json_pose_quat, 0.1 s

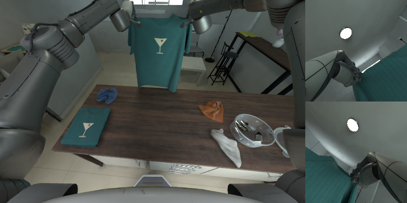R 974 -234 1496, 85 -6 -53, 53 -4 85, 0, tips 17 43 134, 26 54 136, 8 54 136, -11 51 132. L 1000 127 1492, 84 -7 -54, -54 4 -84, 0, tips 17 -40 135, 25 -53 135, 7 -52 136, -11 -51 132. Base. Head 0 49. Camera 137 2 1632, 66 0 -75, 0 -100 0
{"right": {"position": [0.974, -0.234, 1.496], "rotation": [0.355, 0.639, 0.597, 0.330], "gripper": 0.000, "thumb": [0.017, 0.043, 0.134], "index": [0.026, 0.054, 0.136], "middle": [0.008, 0.054, 0.136], "ring": [-0.011, 0.051, 0.132]}, "left": {"position": [1.000, 0.127, 1.492], "rotation": [0.324, -0.595, 0.646, -0.352], "gripper": 0.000, "thumb": [0.017, -0.040, 0.135], "index": [0.025, -0.053, 0.135], "middle": [0.007, -0.052, 0.136], "ring": [-0.011, -0.051, 0.132]}, "base": [0.000, 0.000, 0.000], "head": [0.001, 0.849]}

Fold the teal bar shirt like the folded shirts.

{"right": {"position": [0.975, -0.237, 1.495], "rotation": [0.355, 0.642, 0.595, 0.329], "thumb": [0.023, 0.084, 0.111], "index": [0.018, 0.030, 0.123], "middle": [0.005, 0.040, 0.128], "ring": [-0.011, 0.052, 0.132]}, "left": {"position": [1.001, 0.125, 1.492], "rotation": [0.324, -0.595, 0.646, -0.351], "thumb": [0.023, -0.084, 0.111], "index": [0.018, -0.029, 0.123], "middle": [0.005, -0.038, 0.128], "ring": [-0.011, -0.052, 0.132]}}
